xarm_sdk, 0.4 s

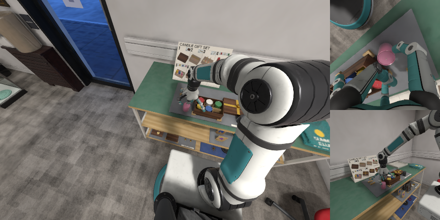R 500 181 87, 0 0 -100, 100 -2 0, 107, tips 0 28 106, 37 -12 147, 69 95 129, -23 31 146, -112 -36 129. Base. Camera 10 207 697, 54 15 -83, 27 -96 0
arm.set_servo_cartesian([499.9, 180.8, 87.0, -179.9, -0.1, 88.7])
arm.set_gripper_position(576)
arm.move_thumb(0.0, 28.1, 106.5)
arm.move_index(37.0, -12.1, 146.7)
arm.move_middle(69.4, 95.5, 129.2)
arm.move_ring(-22.6, 31.2, 146.3)
arm.move_little(-111.5, -36.0, 129.3)
base.move(0.0, 0.0, 0.0)

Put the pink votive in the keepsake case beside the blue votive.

arm.set_servo_cartesian([499.8, 181.3, 72.7, -179.9, -0.1, 88.7])
arm.move_thumb(0.0, 28.1, 105.8)
arm.move_index(37.1, -12.1, 146.6)
arm.move_middle(69.4, 95.4, 129.3)
arm.move_ring(-22.6, 31.4, 146.2)
arm.move_little(-111.1, -36.2, 129.4)
